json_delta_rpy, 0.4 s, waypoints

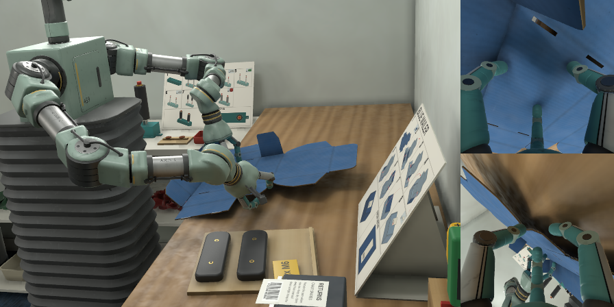R 623 -154 50, 24 78 -57, -91 -1 -41, 41, tips 0 -28 147, 25 14 147, -25 15 147. L 470 94 24, 19 -1 -98, 48 87 9, 97, tips 0 56 147, 49 -28 147, -49 -28 147. Base. Camera 920 -1463 583, -26 92 -30, 97 24 -9

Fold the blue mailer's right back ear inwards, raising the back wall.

{"right": {"position": {"x": 1.1, "y": 40.5, "z": -2.5}, "rotation": {"roll": -0.8, "pitch": -1.6, "yaw": 1.3}, "grip": 0.09, "thumb": {"thumb_x": 0.0, "thumb_y": 11.5, "thumb_z": -1.5}, "index": {"index_x": -12.0, "index_y": -6.6, "index_z": -2.0}, "middle": {"middle_x": 11.9, "middle_y": -7.2, "middle_z": -2.0}}, "left": {"position": {"x": 1.9, "y": 1.1, "z": -12.5}, "rotation": {"roll": 0.4, "pitch": 1.6, "yaw": 0.3}, "grip": 0.71, "thumb": {"thumb_x": 0.0, "thumb_y": 0.1, "thumb_z": 0.0}, "index": {"index_x": -0.3, "index_y": -1.8, "index_z": 1.7}, "middle": {"middle_x": -3.4, "middle_y": -2.3, "middle_z": 0.1}}, "base": {"forward": 0.0, "left": -0.1, "turn_left": 0.0}}
